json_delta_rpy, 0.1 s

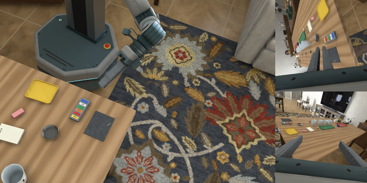R 645 -62 225, 56 78 -26, 83 -55 13, 128. L 518 594 130, 78 -29 -56, -57 3 -82, 9. Camera 1008 937 1070, -48 -20 -85, -52 85 10

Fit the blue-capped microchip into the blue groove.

{"left": {"position": {"x": 10.6, "y": 0.7, "z": -3.3}, "rotation": {"roll": -4.1, "pitch": 6.4, "yaw": 6.1}}}
